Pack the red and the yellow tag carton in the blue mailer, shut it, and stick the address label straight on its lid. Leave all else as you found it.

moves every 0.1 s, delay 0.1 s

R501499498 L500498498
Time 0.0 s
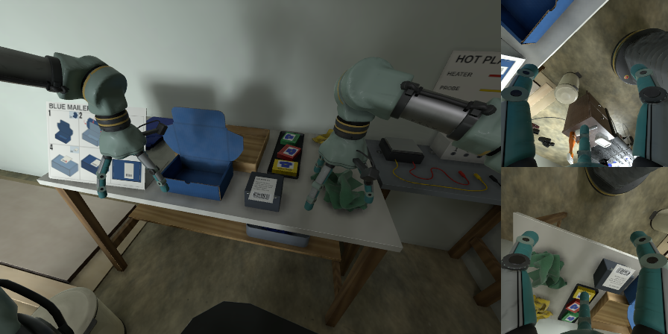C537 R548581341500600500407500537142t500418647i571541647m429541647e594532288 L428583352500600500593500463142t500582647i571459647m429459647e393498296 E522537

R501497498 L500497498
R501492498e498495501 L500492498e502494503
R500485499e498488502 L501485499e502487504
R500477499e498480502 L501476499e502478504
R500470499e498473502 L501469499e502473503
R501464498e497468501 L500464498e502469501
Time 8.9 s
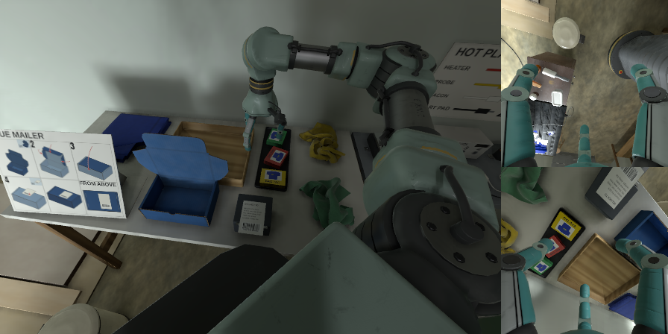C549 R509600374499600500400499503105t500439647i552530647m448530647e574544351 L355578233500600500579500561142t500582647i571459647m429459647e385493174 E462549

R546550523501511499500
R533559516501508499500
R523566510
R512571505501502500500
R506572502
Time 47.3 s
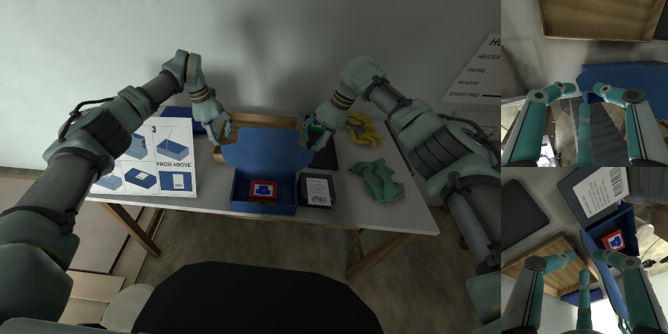C549 R553612381474597502412477458032t500476647i521512647m479512647e586560311 L474613388526597497588478542032t500524647i521488647m479489646e426561327 E506548

hold
hold
hold
R500499497
hold
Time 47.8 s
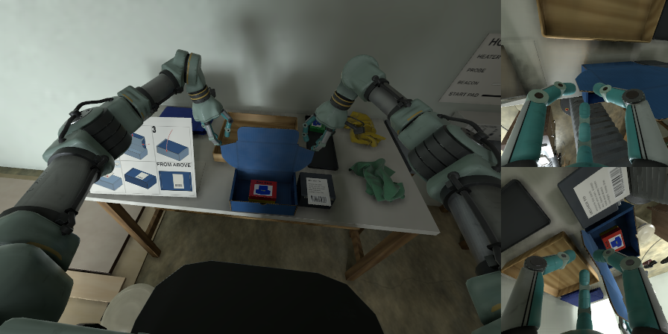C549 R553612381474597502412478458032t500476647i521512647m479512647e586560311 L474612388526597497588478542032t500524647i521488647m479489646e426561327 E506548

L501498498
hold
hold
hold
R499509496 L504509495500499500500
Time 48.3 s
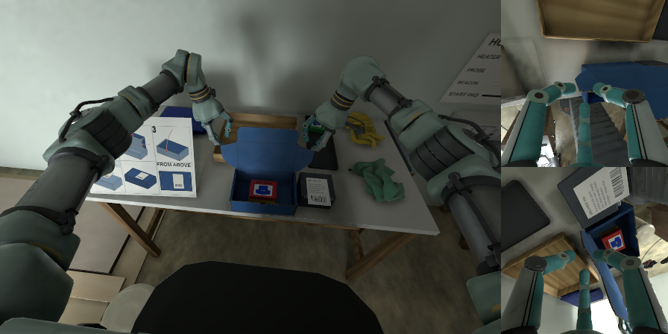C549 R553612381474597502412478458032t500476647i521512647m479512647e587560311 L475612388526597498588478542032t500524647i521488647m479489646e426561327 E506548

R497519494 L508519493500498500500
R495529493 L511529492
R493530495501500500500 L511530494
R495522497 L508522496501499500500
L504512497
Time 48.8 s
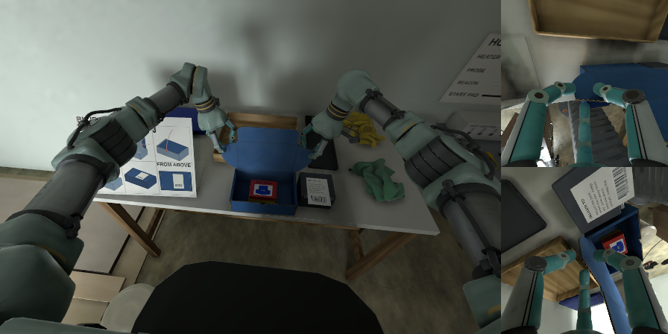C549 R552621380474597502412478458032t500476647i521512647m479512647e587565310 L478621387526597498587478543032t500524647i521488647m479489646e427565326 E506548

hold
Rt500505500i496498500m504498500 Lt500495500i496502500m504502500
Rm505497500
Rt500505500i496498500m505497500 Lt500495500i496503500m504502500
Rt500505500i496498500m505497500 Lt500495500i496503500m504502500
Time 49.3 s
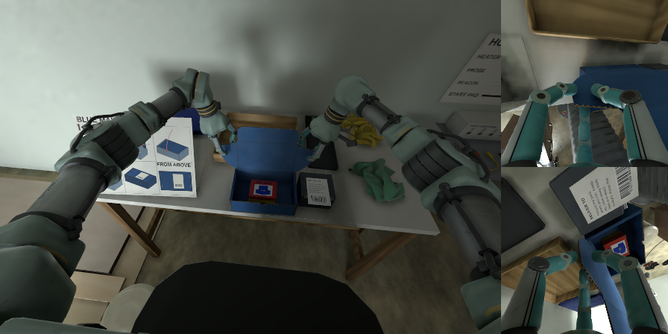C549 R551623380474597503412478458024t500480647i518510647m482510647e586567309 L478623387526597499587477544025t500520647i518490647m482490647e427568326 E506548

Rt500505500i496498500m505497500 Lt500495500i496503500m504502500
Rt500505500i496498500m505497500 Lt500495500i495502500m504502500
Rt500505500i496497500m506497500 Lt500495500i495502500m504502500
Rt500505500i496497500m506497499 Lt500495500i495502500m504503500
Rt500505500i495497500m506497499 Lt500495500i495503500m504503500
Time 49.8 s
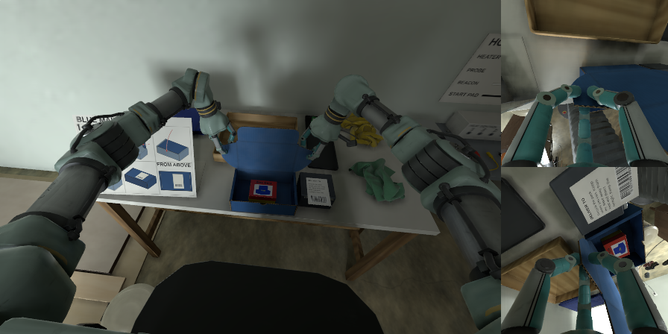C549 R551623380474597503412478458010t500487647i513507647m489506647e586567309 L478623387526597499587477544011t500513647i512493647m487493647e427568326 E506548

Rt500505500i495498500m506497500 Lt500495500i495503500m505503500
Rt500506500i499500500m501500500 Lt500495500i495503500m503501500
Rt500503499i498499499m502499499 Lt500500499i494503499m500500499
Rt500510494i485492491m514492491 Lt500491495i488507492m513508492
Rt500518487i474485480m525486480 Lt500481488i477513482m525515481
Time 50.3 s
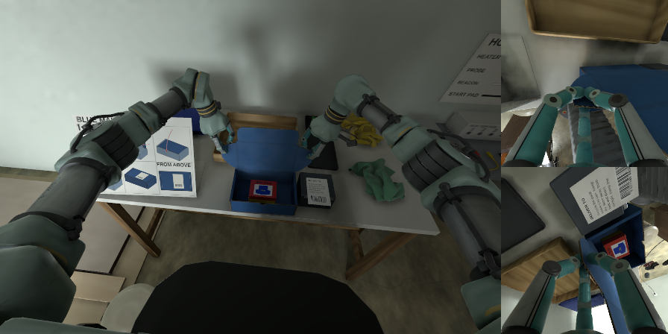C549 R551623380474597503412478458003t500492647i511506648m492504647e586567310 L478623387526597499587477544003t500509647i507496648m489494647e427568326 E506548

Rt500524482i467481471m531482471 Lt500474482i470516472m533519471
R499498496500504500500i469482473m530483472 L500498497500496500500i471516473m531518473e505505500
R499498495500508500500m529483473 L499498495500492500500
R499498492500514500500t500523484 L499498493500486500500t500477484
R499498491500518500500 L499498491500482500500
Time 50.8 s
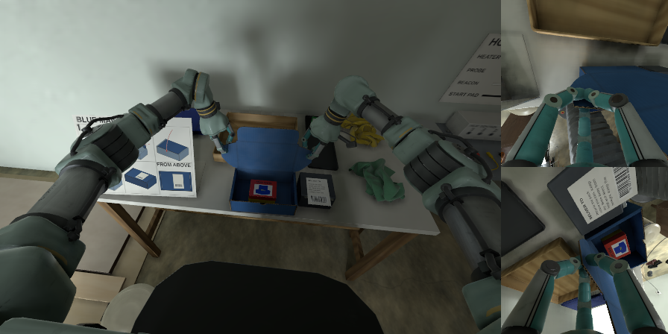C549 R551623379475597504410478462000t500494645i509505646m495503646e587567309 L478623386526597500585478548000t500506645i505497646m491495646e427569325 E506548

R498498489500522500500 L500498490500479500500m530518474
R498498489500524500500 L501498489500477499500
R497498489500525500500 L502498489500476499500
R496499489500525501500 L503499489500475499500
R495499490500525501500 L503499489500475500500
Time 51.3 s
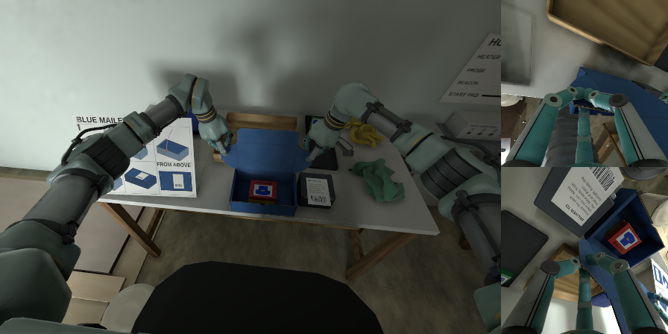C549 R551623376477597511403478491000t500494645i509504646m496503645e594568306 L478623383525597507567477570000t500506645i506498646m492495646e421573323 E506548

R494499490500525501500m528483474 L504499489500475500500
R493498490500526500500 L506498489500476500500e498504498
R492498491500526500500 L507498490500476500500e500502499
R490498491500526500500 L507498490500476500500m528520475e501499501
R490498492500525501500 L508498491500475499500e502497502
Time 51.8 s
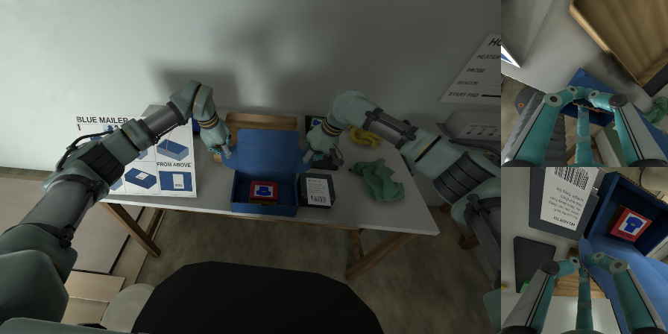C549 R549623373483597519406478525000t500494645i509504646m496503645e599568303 L479623380521597515540477589000t500506645i507498646m493494646e418576321 E506548

R490498493500525501500 L509498491500475499500e503495503
R490497493500525501500 L509498491500476499500e504493504
R489497494500525500500 L510498492500476500500e507492505
R489497494500525500500 L509498492500476500500i470515473e508491506
R488498494501525500500 L510498492500475500500e509491506
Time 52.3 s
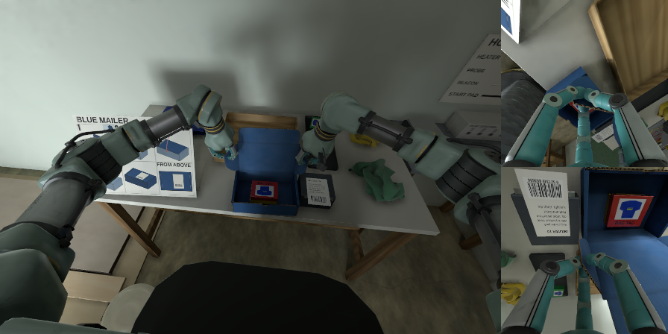C549 R546623371490597523420478556000t500494645i508504646m495502645e599567303 L481623377515597521508477597000t500506645i507498646m493494646e417575321 E506548

R489499494502525500500 L510498492501475500500e509490506
R488499494503525500500 L511499492502475499500e509489506
R488499493504525500500 L510499491504475499500e508488506
R488500491506524500500 L510500490506476498500e507490505
R489501490508523501500 L509501488507478497500t500482488i476512481m523515482e503492503
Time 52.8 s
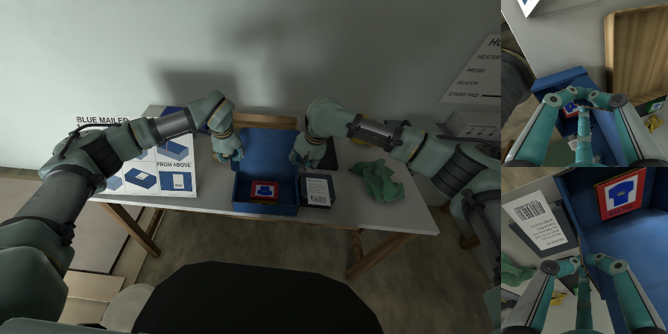C549 R542624369499596529444476579000t500494645i508505646m495502646e597565305 L485624375507596527474475593000t500506645i506498646m493495646e419571323 E506548

R489504487511521501500 L508503487506481493500t500494497i491504495m508505495e498498500
R490505485513520501500 L507504486504484487500t500501500i501500500m499500500e489505495
R490509482517517501500i470482474 L504507484502488482500t500502500i502499500m499499500
R491511481520514501500 L503509483502492479500t500500499i500500499m501500500
R492514479522510500500 L500511482502498478500t500500499i500499499m500500499
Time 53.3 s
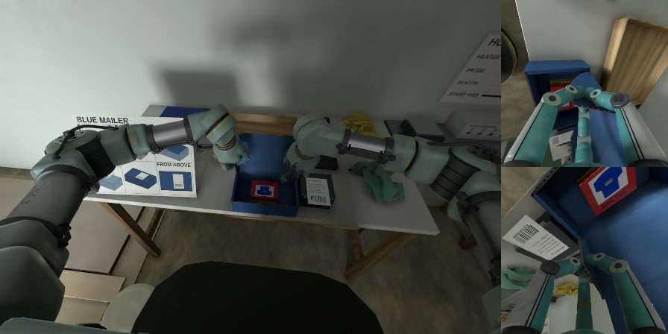C549 R539626365508590543468461586000t500494645i508505646m495502646e596566306 L487625370513593535449476582003t500509646i509498646m491494646e416570322 E506548

R494517479524506500500 L499512481504502478500t500503500i502497500m497499500
R495520479525503499500 L498514481504506479500t500512500i511491500m489495499
R496522479525501498500 L497515481505508479500t500514500i512490500m488495500
R497523481525498497500e499540482 L496517483506511480500t500512500i511489500m493497500
R499523483524496495500e499537482 L494518484507513482500t500505501i508490500
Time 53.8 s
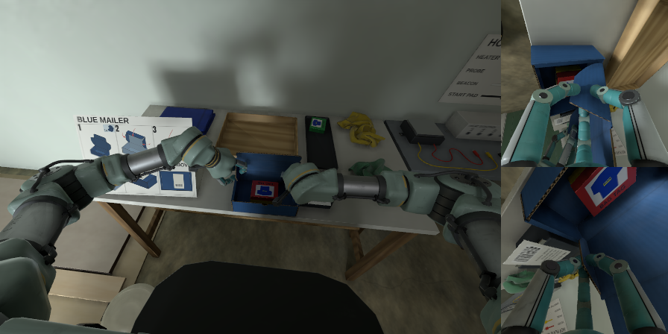C549 R538632358512571569474435571000t500494645i508505646m495502646e598578301 L488631364541583538447487584025t500521646i519492646m482490646e402584311 E506548

R500520486521495494500e500529485 L493510484508515486500i506492500m499499501
R501515489516495494500 L493501483508515489500t500502501i506492500m497498501
R501509493 L493489481508516491500i503495500
L491483480507516491500t500505500i500500501m495497500
L482483482506515490500i498504501
